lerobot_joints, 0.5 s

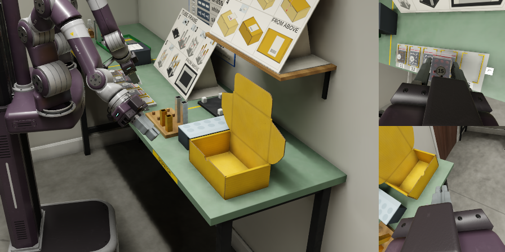R joints 53 -19 52 109 -37 -18 28, 354 -508 965, 62 -51 -60, -64 -77 -1, 4. L joints -42 18 5 130 -51 46 93, 347 96 902, 30 48 -82, 22 -87 -43, 51. Torso joints 606. Base. Camera 225 -1723 1658, 17 86 -48, 98 -19 0
{"right_j1.pos": 52.8, "right_j2.pos": -19.0, "right_j3.pos": 52.4, "right_j4.pos": 108.7, "right_j5.pos": -37.3, "right_j6.pos": -17.8, "right_j7.pos": 28.1, "right_grip.pos": 4, "left_j1.pos": -42.4, "left_j2.pos": 18.3, "left_j3.pos": 4.8, "left_j4.pos": 130.4, "left_j5.pos": -50.9, "left_j6.pos": 46.5, "left_j7.pos": 93.3, "left_grip.pos": 55, "t1.pos": 606.1, "forward.pos": 0.0, "left.pos": 0.0, "turn_left.pos": 0.0}

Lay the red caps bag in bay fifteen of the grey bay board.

{"right_j1.pos": 52.9, "right_j2.pos": -18.9, "right_j3.pos": 52.3, "right_j4.pos": 108.8, "right_j5.pos": -37.6, "right_j6.pos": -18.0, "right_j7.pos": 28.3, "right_grip.pos": 7, "left_j1.pos": -54.2, "left_j2.pos": 12.7, "left_j3.pos": 24.7, "left_j4.pos": 131.2, "left_j5.pos": -97.1, "left_j6.pos": 44.4, "left_j7.pos": 160.6, "left_grip.pos": 54, "t1.pos": 606.1, "forward.pos": 0.0, "left.pos": 0.0, "turn_left.pos": 0.0}
